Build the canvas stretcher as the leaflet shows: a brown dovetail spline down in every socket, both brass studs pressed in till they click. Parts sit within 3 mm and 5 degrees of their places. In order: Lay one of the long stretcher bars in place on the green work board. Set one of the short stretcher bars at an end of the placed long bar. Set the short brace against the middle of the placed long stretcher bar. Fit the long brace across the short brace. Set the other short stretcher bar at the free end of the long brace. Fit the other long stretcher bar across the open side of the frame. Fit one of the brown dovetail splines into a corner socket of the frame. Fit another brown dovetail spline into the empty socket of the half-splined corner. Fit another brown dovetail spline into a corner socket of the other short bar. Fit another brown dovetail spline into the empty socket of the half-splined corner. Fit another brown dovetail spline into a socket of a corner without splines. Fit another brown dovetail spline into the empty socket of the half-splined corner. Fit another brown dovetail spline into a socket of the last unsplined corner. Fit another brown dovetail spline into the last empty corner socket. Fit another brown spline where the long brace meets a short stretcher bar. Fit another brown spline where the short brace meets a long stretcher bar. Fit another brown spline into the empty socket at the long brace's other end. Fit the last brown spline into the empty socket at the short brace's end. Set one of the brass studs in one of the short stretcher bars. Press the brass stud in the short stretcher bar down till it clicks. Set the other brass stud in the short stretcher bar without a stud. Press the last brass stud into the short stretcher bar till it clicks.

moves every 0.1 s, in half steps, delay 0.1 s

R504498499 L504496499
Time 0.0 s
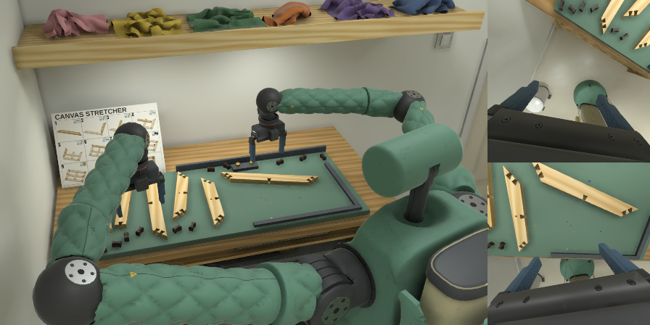C534 R528737613500600500586500550110e653694629 L437713508500600500586500550110e440657381

B502500494
B509499480
B517497462
B523496448
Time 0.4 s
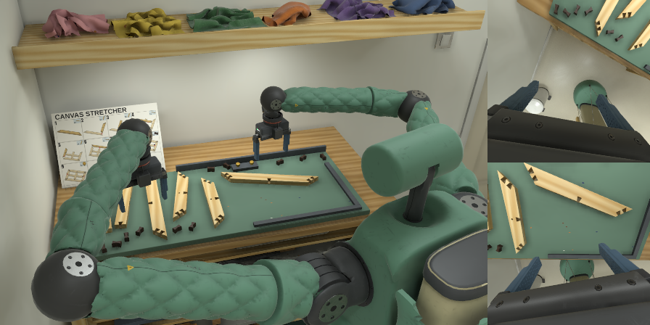C534 R534736618500600501588499547110e657694629 L439713516500600501588499547110e438657387

R504502507 B526495440
B526495440
B523496446
B517497460
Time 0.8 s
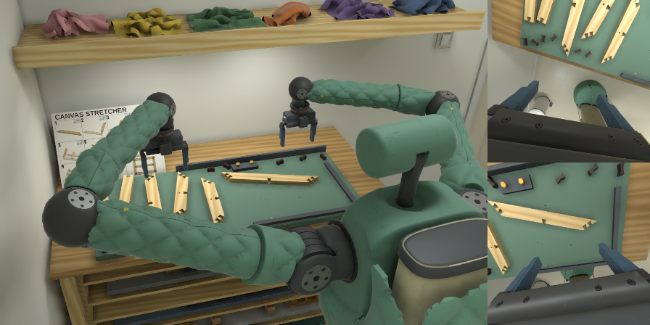C534 R561738641500600499595500531110e683695629 L450714557500600499595500531110e427656427

B509498478
hold
hold
hold
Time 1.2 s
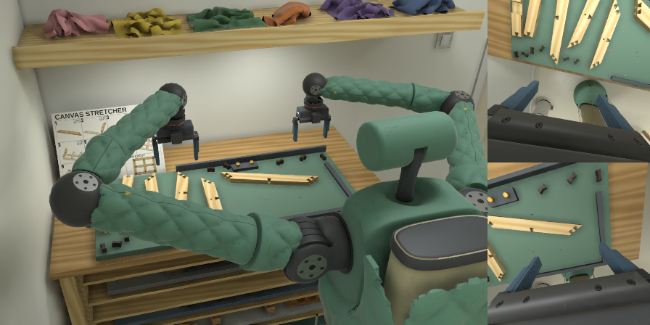C534 R570736645500600500597500526110e694694628 L455713567500600500597500526110e424658444

hold
hold
hold
L501496496
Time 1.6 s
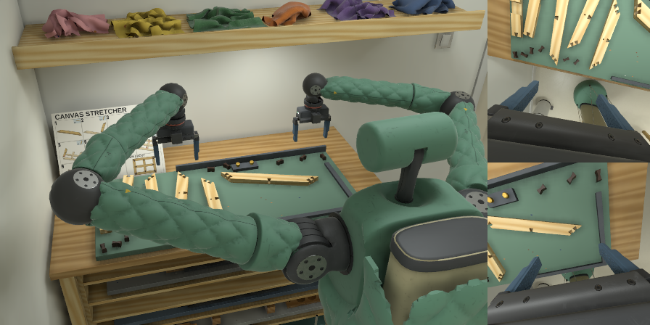C534 R570737646500600500597500526110e695694628 L455713568500600500597500526110e424656445

hold
hold
hold
hold
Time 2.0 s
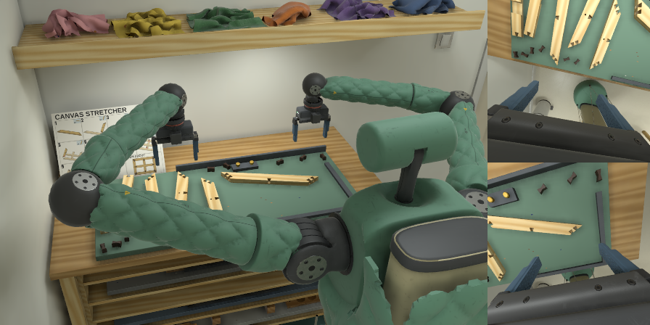C534 R570737645500600500597500526110e694694628 L454713567500600500597500526110e424657444

hold
L501498496
L497498495500498500500
L494498493502496500500
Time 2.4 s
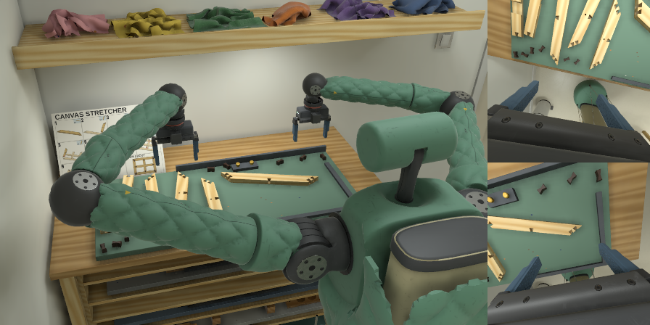C534 R570737646500600500597500526110e695694628 L454713567500600500597500526110e424657444

L492498492502494498500
L491500490502494498500
L490500490502494500500e500502500
L489502488502494500500e500502500
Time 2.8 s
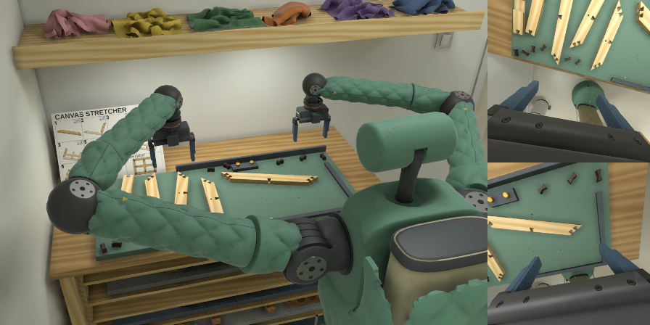C534 R570737646500600500597500526110e694694628 L452714566502600501595498531110e423661441

L489504488502492498500e498508498
L487504487501492496500e495514497
L482506486501490496500
L482506486502490498500
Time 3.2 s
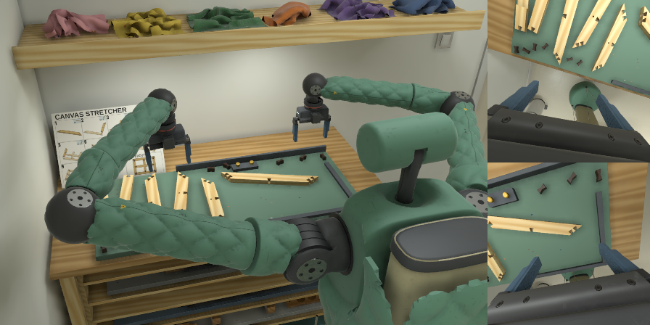C534 R570737646500600500597500526110e695694628 L449715564504600502593496535110e422664439

L482510486502490498500
L482510486501488496500
L483512488501488496500
L485514487501488496500e492526494
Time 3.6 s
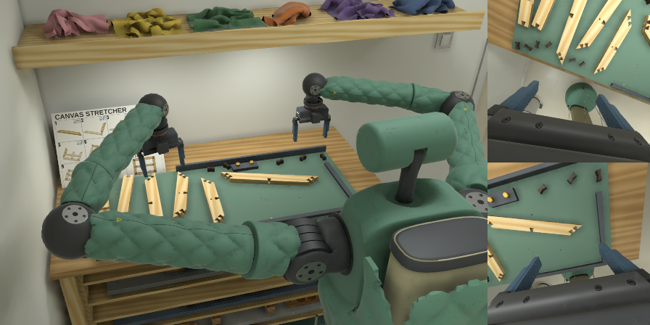C534 R570737646500600500597500526110e695694628 L444718562507600504590492543110e420671435

L487516487503488493500e492530494
L487518489503488493500e491536496
L488520491501488494500e490538500
L490522492501488494500e490538502
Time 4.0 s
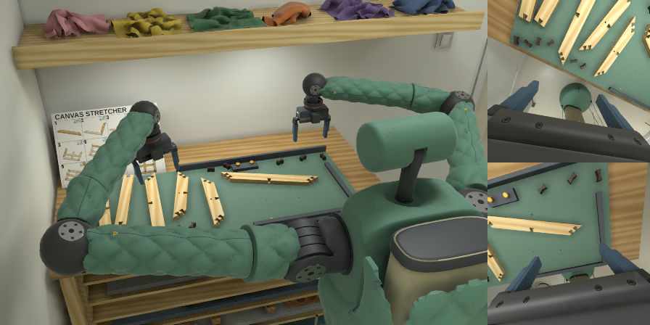C534 R570737645500600500597500526110e695694628 L441723560511599506585488550110e419679432

L490524494501490494500e488546503
L493524497501490494500e486554509
L498526498501490494500e485564514
L500526502500490492500e484570518
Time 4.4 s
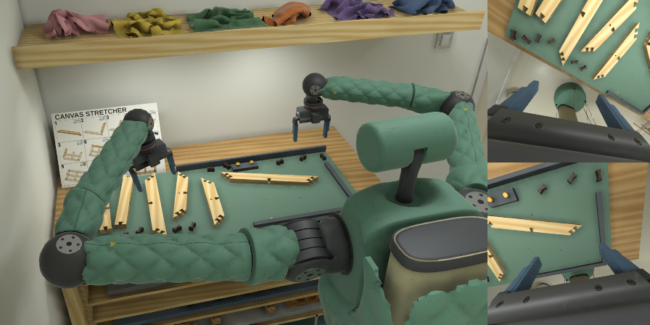C534 R570737646500600500597500526110e695694628 L439728560516599507580483557110e417687430

L504526507500490492500e483574524
L507526513500490492500e482580529
L511526514501492494500e482586537
L514526517499494494500e483586541
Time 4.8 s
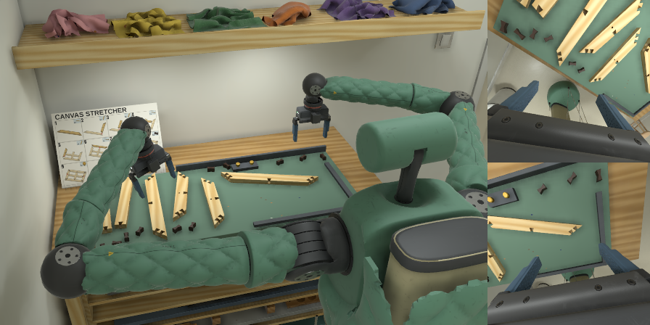C534 R570737646500600500597500526110e695694628 L439734562521597509575478563110e415696432

L517526523499494494500e484580547
L520526526499494494500e486576548
Re488506503 L523520528499494494500e489570552
L528518531499496494500e488564556
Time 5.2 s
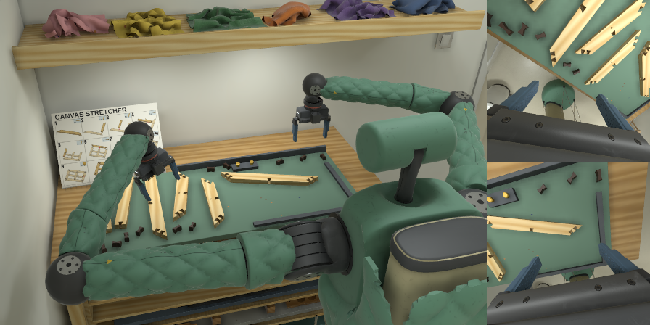C534 R570737646500600500597500526110e695694628 L442740568525596509571476566110e413709438

L532516534497496497500e490560564
L533516536497498497500e492554565
L535512537497498497500e494548565
L538510539e496540564
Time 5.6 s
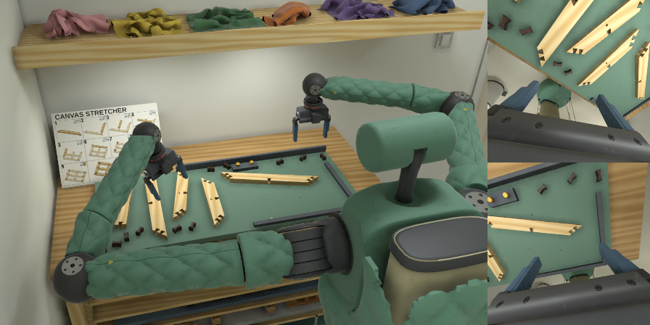C534 R570737646500600500597500526110e695694628 L448744575528596507568475568110e411719448

L538506539498498500500e497532568
L540504540e498526574
L542500542498500500500e498522574
L544498541496500501500e500516574
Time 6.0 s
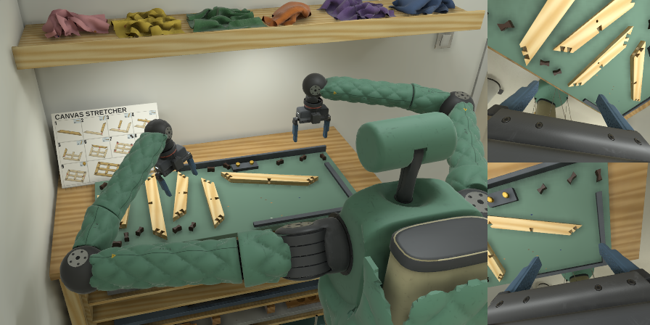C534 R570737646500600500597500526110e695695628 L457747585528596506568476570110e410725464

L544496539497500503500e503514575
L543494537497500505500e504508573
L543494537e506506570
L543490535499502504500e508500572
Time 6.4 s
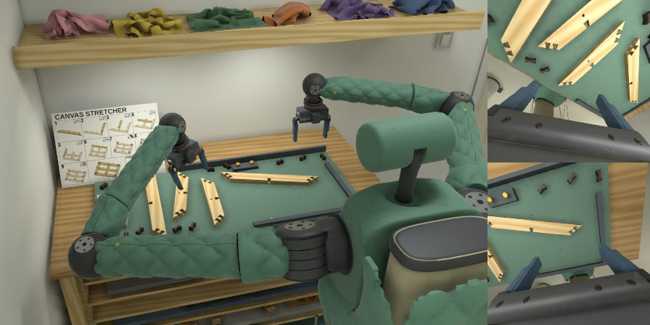C534 R570737646500600500597500526110e695694628 L465746593526596503568479570110e411726474

L542488533497502507500e508496572
L542486533497500507500e507488568
L542486531498500509500e509486568
L540484530500500508500e510484561
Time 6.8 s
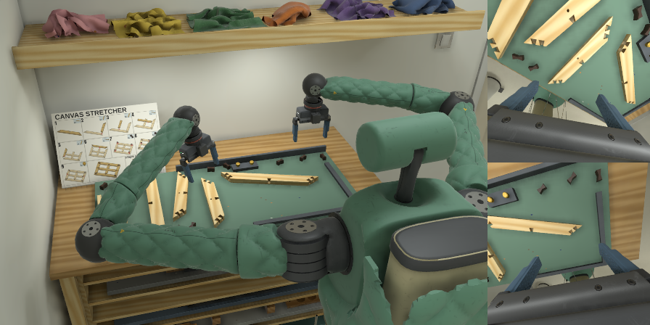C534 R570737646500600500597500526110e695695628 L475744601521598501570484570110e412723490

L539484526500500508500e511484559
L534484525500500508500e513484558
L534484523500500508500e512484555
L532484522500500508500e514480554
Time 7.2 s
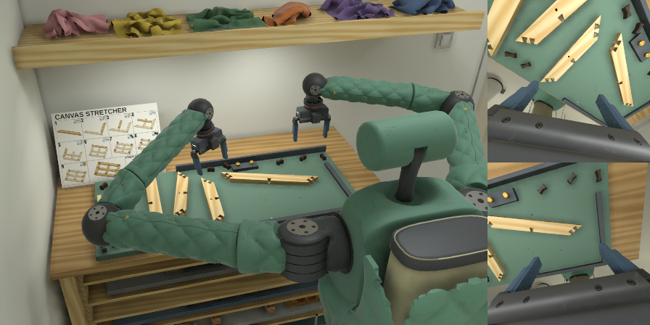C534 R570737646500600500597500526110e695694628 L481742606516599501570488570110e414719497

L529484520498500509500e514478552
L529482518500500508500e513476546
L526484515500500508500e512480542
L524482513500500508500e513482538
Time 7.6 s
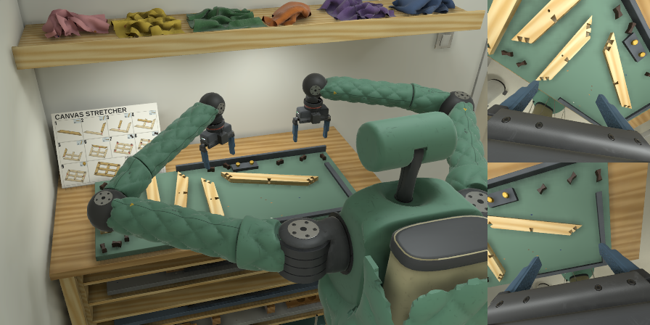C534 R570737646500600500597500526110e695694628 L487740611510600500571493570110e416714506

L522484514500500508500e513482538
Re491510504 L519488510501500506500e511486532
L517486511501500506500e511484528
L516488509501498506500e510486526
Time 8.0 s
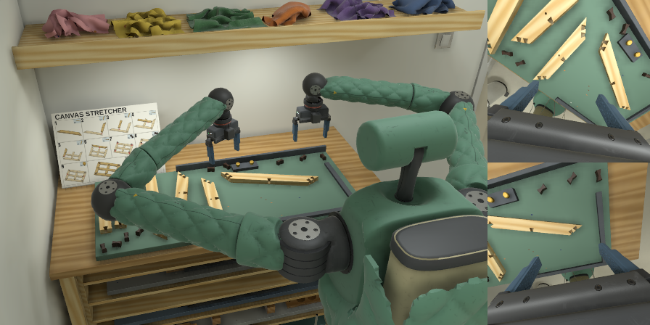C534 R570737646500600500597500526110e694695628 L491737614504600500571497570110e418708513

L514488507e510492524
L512490506499500504500e510492524
L509492502499500504500e509494523
L509492502e506496515
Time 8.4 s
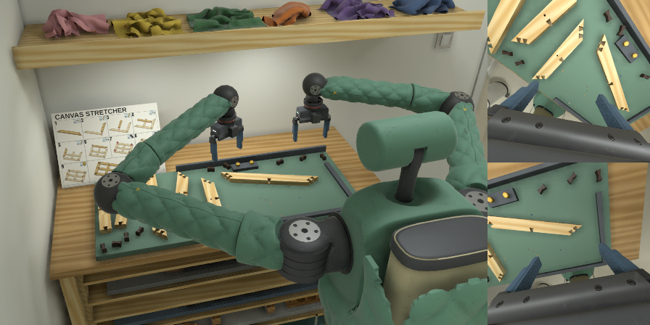C534 R570737646500600500597500526110e694695628 L493736615501600500571499571110e419706515

L506494501500500502500
L504496499
hold
hold
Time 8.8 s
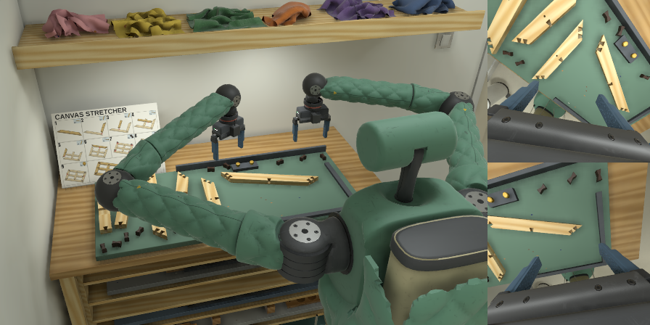C534 R570737646500600500597500526110e694695628 L493735616500600500571500571110e420705516

hold
hold
L503496497
L505494497
L505492497
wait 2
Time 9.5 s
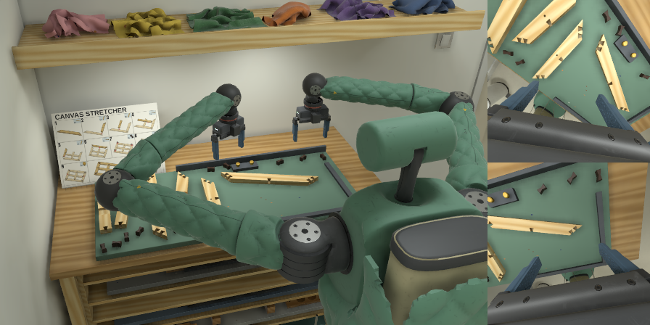C534 R570737646500600500597500526110e694695628 L494734616500600500571500571110e420704516

R508496498 L506500501
R538488497499500504500 L522514515
R571478498496502511500e572512482 L540528532500496500460
R596472499492504520500e607518467 L558542546500484500460
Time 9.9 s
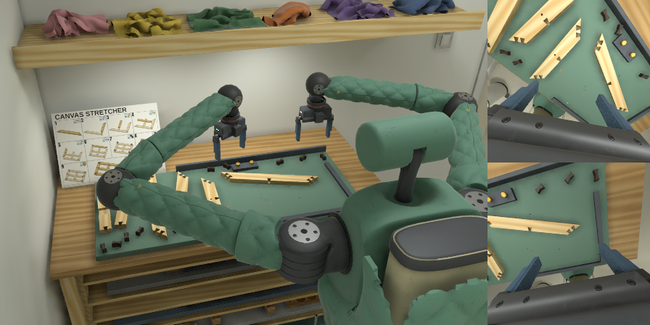C534 R575736645498600499597502526110e698695627 L496737618500600500571500571110e421705518

R601470495490504529500 L567548552500472500460
R599472494489504533500 L568554554500464500460
R598468496489504533500 L566552555502462500472e544518578
R596468497489504533500 L563554553502462502500
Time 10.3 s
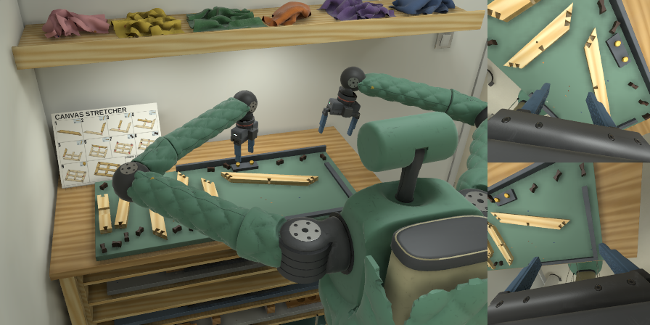C534 R595730645477597493595524522110e724700618 L510748629500600499554500584068e427709532

R595468495489504533500e604532433 L563550553502462500500
R597468494489504533500 L566554555502460500500
R598466496489504533500 L564552555502460500500
R598466496489504533500 L561560552500462500500
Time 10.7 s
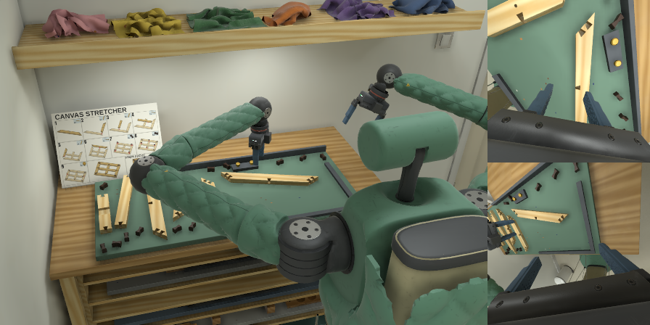C534 R615724644454588487587547517110e748706602 L523759641500600500528500596058e436712546

R596466497491504533500 L553560545500466500500
R596464497492504535500e575520415 L536562531502476500500
R593464495491504533500e566512419 L515552513502490500500
R595462495491504533500e561508416 L500534502
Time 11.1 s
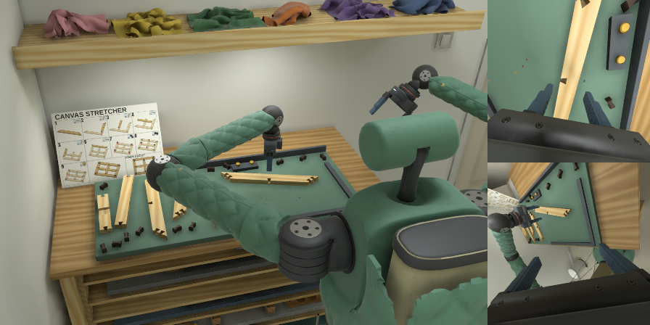C534 R636717645434573483572568510110e768712583 L533772650500600500507500600058e445719557

R595464495491502533500
R596466497491502531500
R590468498494502526500
R572474500496502517500
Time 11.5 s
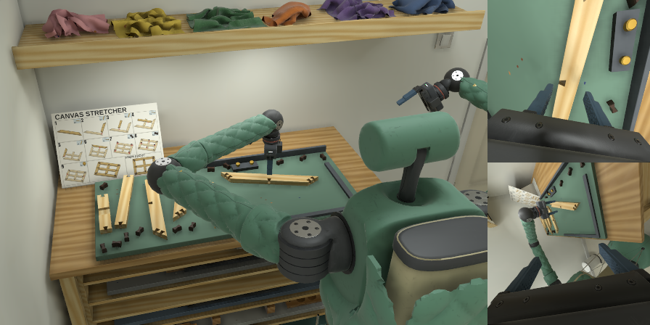C534 R659709644417553481553584504110e783713560 L533775650500600500507500600058e446721558

R551482499
R524490497
L497498497500498500500
hold
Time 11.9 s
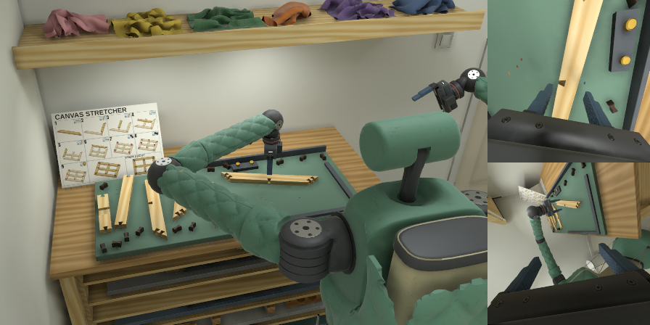C534 R666707644416550481551586503110e785712556 L533776650500600500507500600058e446721557

hold
hold
hold
R497494497
R497494495 L495496497
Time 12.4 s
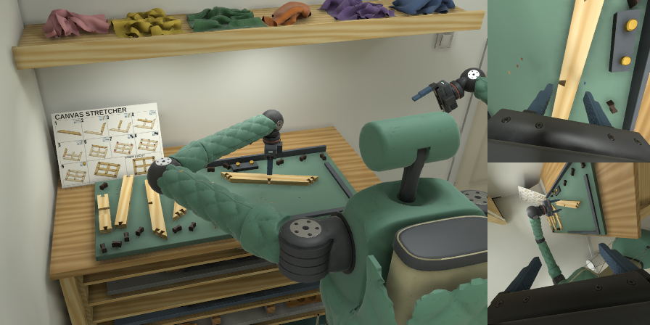C534 R666707644416550481551586503110e785712556 L533776650500600500506500600058e446721558

R497494495
hold
L500498498
hold
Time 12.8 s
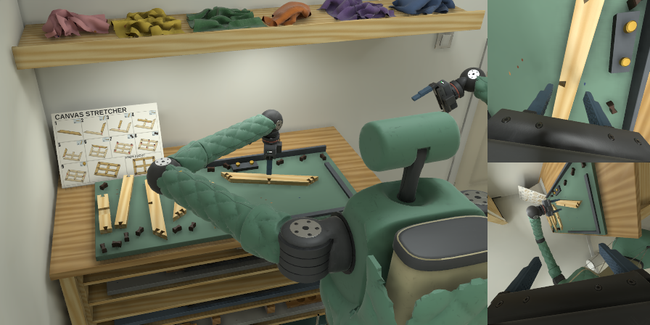C534 R666707644416550481551586503110e785712556 L533775650500600500506500600058e446721557

L500508498
L501528496
L501544496e510524508
L500550498e510522508
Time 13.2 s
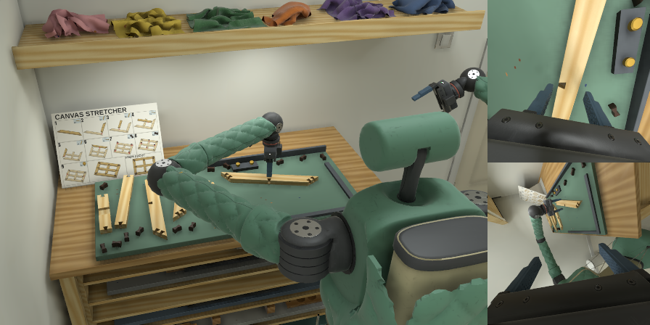C534 R666707644416550481551586503110e785712556 L533781650500600500506500600058e446724557

L500536498
L500516498
hold
hold
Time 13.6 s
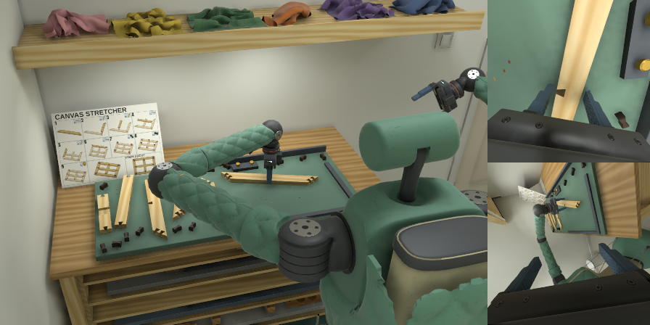C534 R666707644416550481551586503110e785712556 L533786650500600500506500600058e446725557

L499498496500502500474
hold
hold
hold
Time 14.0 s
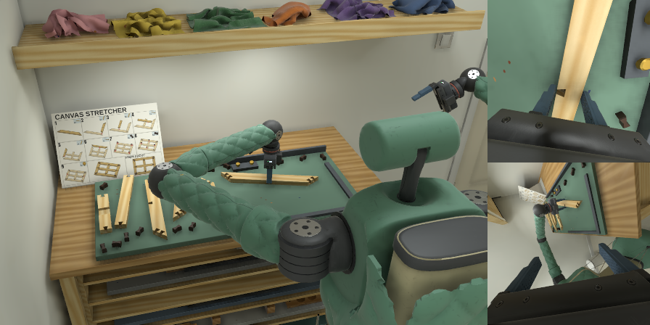C534 R666707644416550481551586503110e785712556 L533786650500600500507500600044e446725557

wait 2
L498484498
L498458498
L501440496502506500500
L507442486502520500500
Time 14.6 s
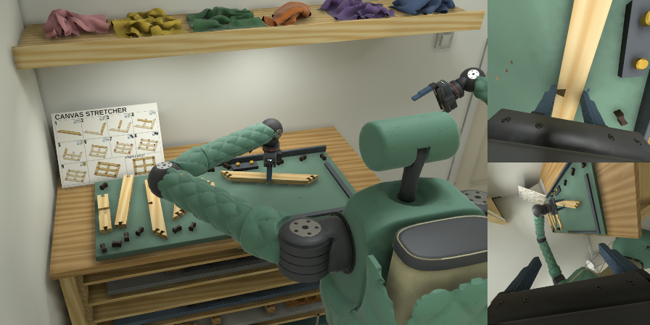C534 R666707644416550481551586503110e785712556 L533783650500600500507500600044e446724557

L510458479500532500500
L509474477500536500500
L511484477500538500500e506492507
L511488477500538500500e503496503
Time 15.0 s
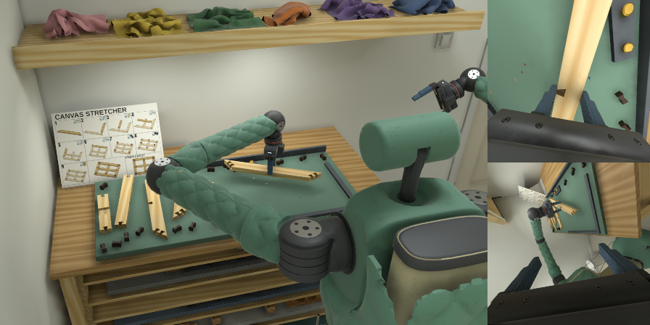C534 R666707644416550481551586503110e785712556 L535774647500600501526499596044e445721557

L511490477500538500500e503498503
L511492475500538500500e503498503
L511492475498536500500
L511492477498536498500
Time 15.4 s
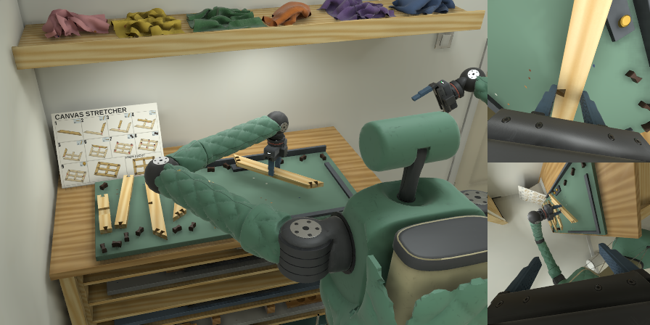C534 R666707644416550481551586503110e785712556 L537773642500600501553499585044e444719556

L511494477500536498500
L511496477500536500500
L513496475500538500500
L513496476500538500500
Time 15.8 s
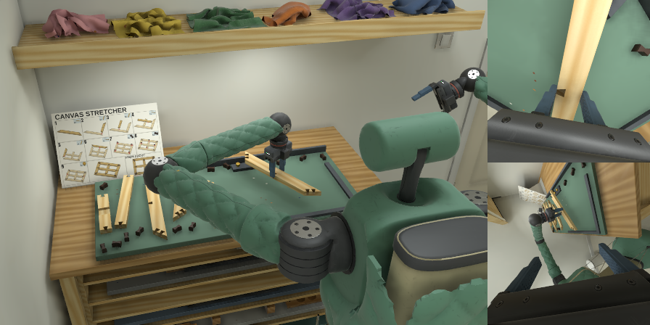C534 R666707644416550481551586503110e785712556 L540772637500600500573500568044e444719555

L511496477500538500500e503500503
L511496477500536500500e503498503
L511496475500536500500e503502503
L513496475500538500500e506502507
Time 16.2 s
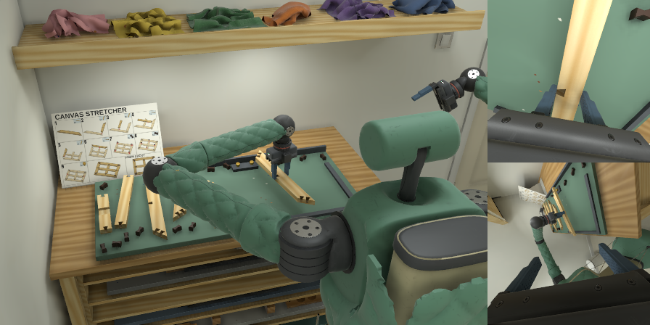C534 R666707644416550481551586503110e785712556 L543772633500600500589500545044e443718555

L513496476500538500500
L513496476500538500500
L511496477500536500500
L511496475500536500500
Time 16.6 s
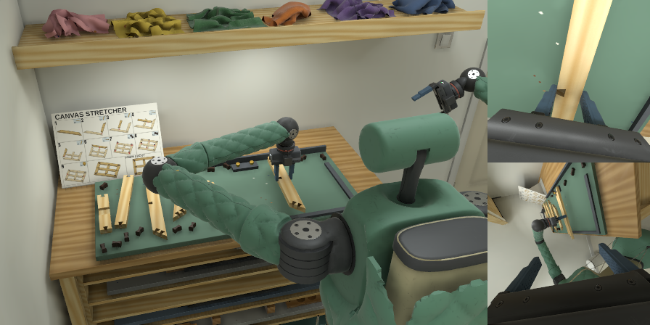C534 R666707644416550481551586503110e785713556 L546772628500600500599500514044e443718554

L511496475500536500500
L513498475500538500500
L513498476500538500500e506496507
L511496477500538498500
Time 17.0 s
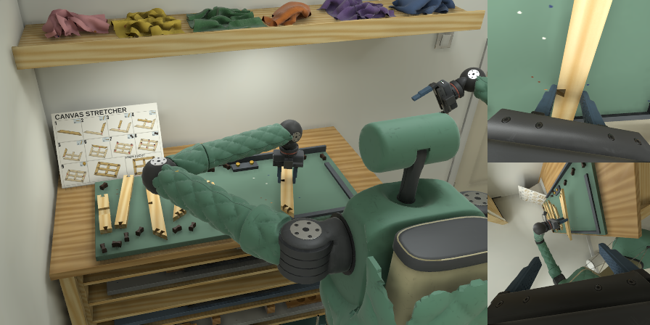C534 R666707644416550481551586503110e785713556 L548772623500600500600500491044e443719554

L511496477500538500500
L511498475500538500500
L513496476500538500500
L513496476500536500500
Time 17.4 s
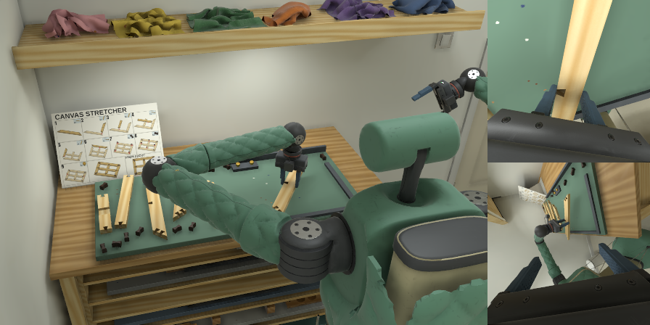C534 R666707644416550481551586503110e785713556 L551772619500600500593500463044e443718554

L513498475500536500500
L511498475500536500500
L511498475500538500500
L511498477500538500500e506500507
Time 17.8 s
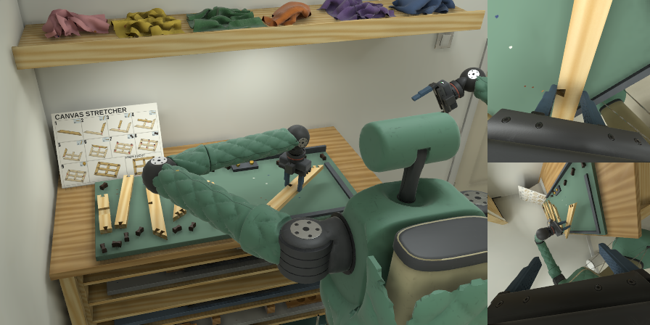C534 R666707644416550481551586503110e785713556 L554773614500600500577500437044e443718554

L513500476500538500500e508498508
L513500476500538500500e508500508
L511500477500538498500e505506505
L511502475500538498500e505510505
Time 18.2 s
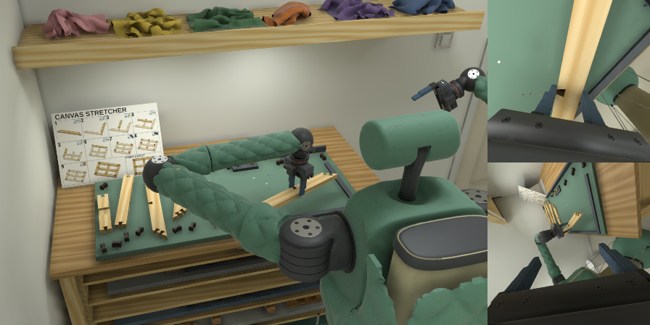C534 R666707644416550481551586503110e785711556 L557773609500600500557500418044e443718555

L513504475500538500500e504504507
Re495510513 L516508470500538500500
L514514472500532500500
L511526477502520500500
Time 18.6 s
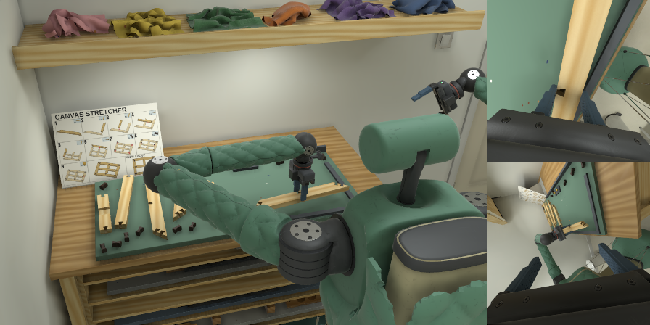C534 R666707644416550481551586503110e785712556 L560775604500600500532500405044e444718555

L506534482500508500500
hold
L500500498
hold
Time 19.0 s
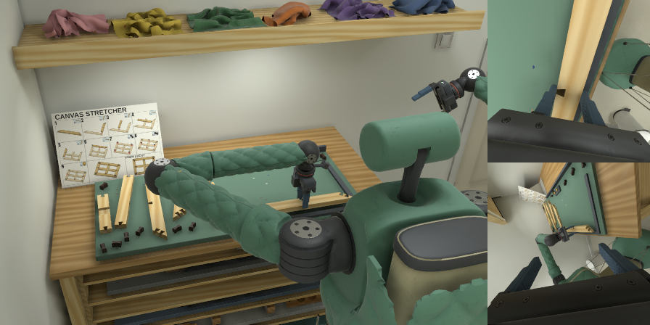C534 R666707644416550481551586503110e785712556 L561780602500600500526500403044e444721556

hold
L499500496502502500500
L499504494
L499512494500502498500
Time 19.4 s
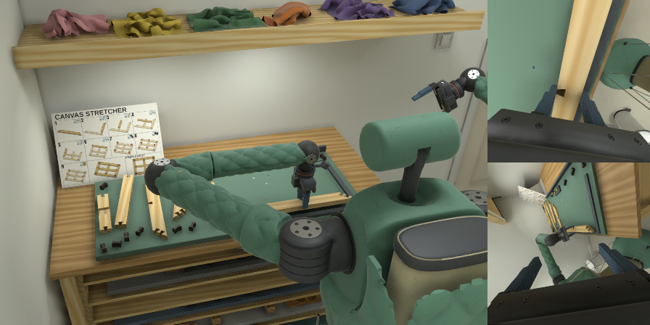C534 R666707644416550481551586503110e785712556 L562781601500600500525500403044e444721555

L499518496
L500520498
L502516498
L503512495
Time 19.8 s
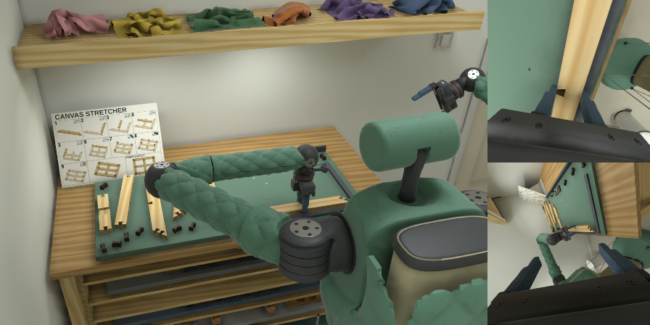C534 R666707644416550481551586503110e785712556 L562785601501600500525500403044e444723555

L503506495
L503500495
L503498495
hold
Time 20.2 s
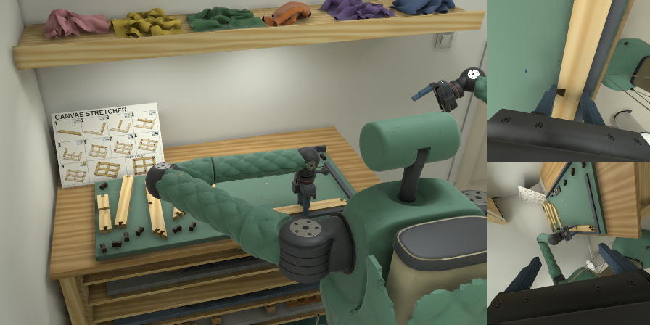C534 R666707644416550481551586503110e785712556 L563786601501600500525500403044e445724556

hold
L501498496500502500510
L501498496500502500509
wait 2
L498494498
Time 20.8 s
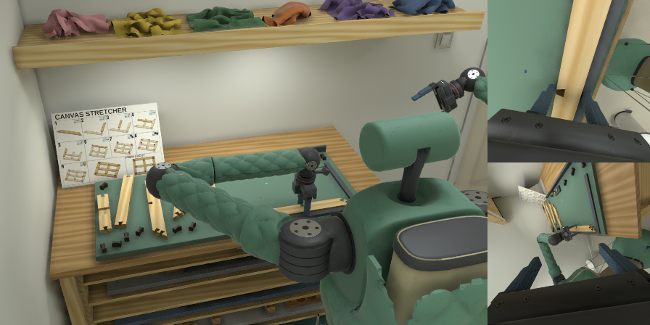C534 R666707644416550481551586503110e785712556 L563786600500600500525500403053e445725556

L498468498
L494442499500504500506
L474436502500516500500
L448446508500528500500
